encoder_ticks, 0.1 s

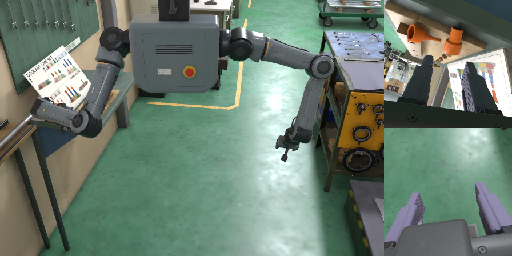R joints 11 79 -119 98 63 -16 86, 145 -516 735, 67 -6 -74, -15 -99 -6, 70. L joints -43 12 65 104 -68 5 32, 209 557 869, 82 -11 -56, 1 98 -17, 39. Torso joints 457. Base. Camera -1357 -120 1791, 84 4 -53, 4 -100 -1
2173,2951,690,3160,2763,1866,3024,70,1561,2181,2785,3229,1279,2101,2408,39,457,0,0,2048

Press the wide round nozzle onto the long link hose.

2173,2951,690,3160,2764,1865,3023,70,1561,2180,2785,3231,1280,2099,2406,39,457,0,0,2048
